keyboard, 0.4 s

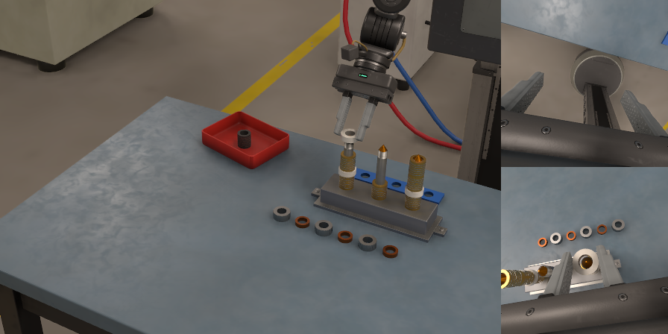R 183 831 1371, -31 77 -56, -87 0 49, 34. L 641 734 1357, 0 100 0, -89 0 46, 110. Base. Camera 1851, 0 55 83, 100 1 0

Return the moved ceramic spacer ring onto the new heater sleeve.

R> d17 r36 s10 x6
